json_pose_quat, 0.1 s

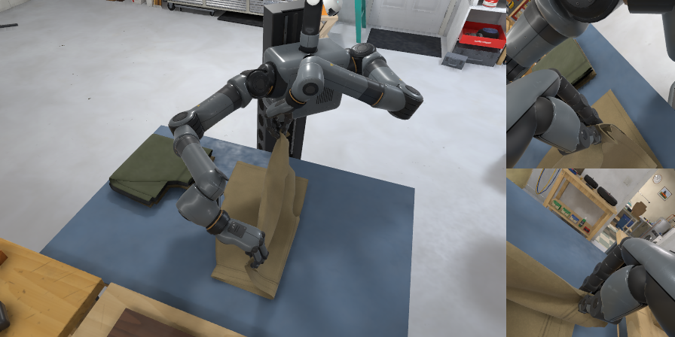R 618 -426 921, 17 19 -97, 66 70 26, 1, tips 16 35 124, 24 52 125, 6 53 126, -13 48 121. L 270 -201 1017, 9 9 -99, 67 73 13, 0, tips 14 -36 124, 24 -50 125, 6 -53 125, -13 -48 121. Base. Camera 1059 -613 1701, -67 27 -70, 37 93 0
{"right": {"position": [0.618, -0.426, 0.921], "rotation": [0.046, 0.367, 0.921, 0.123], "gripper": 0.001, "thumb": [0.016, 0.035, 0.124], "index": [0.024, 0.052, 0.125], "middle": [0.006, 0.053, 0.126], "ring": [-0.013, 0.048, 0.121]}, "left": {"position": [0.270, -0.201, 1.017], "rotation": [0.024, 0.363, 0.930, 0.060], "gripper": 0.000, "thumb": [0.014, -0.036, 0.124], "index": [0.024, -0.050, 0.125], "middle": [0.006, -0.053, 0.125], "ring": [-0.013, -0.048, 0.121]}, "base": [0.000, 0.000, 0.000]}

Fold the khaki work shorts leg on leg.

{"right": {"position": [0.609, -0.436, 0.911], "rotation": [0.053, 0.357, 0.922, 0.137], "gripper": 0.000, "thumb": [0.023, 0.077, 0.102], "index": [0.022, 0.025, 0.112], "middle": [0.006, 0.038, 0.118], "ring": [-0.012, 0.048, 0.121]}, "left": {"position": [0.254, -0.219, 0.998], "rotation": [0.028, 0.366, 0.928, 0.065], "thumb": [0.023, -0.079, 0.101], "index": [0.022, -0.026, 0.112], "middle": [0.006, -0.039, 0.118]}}
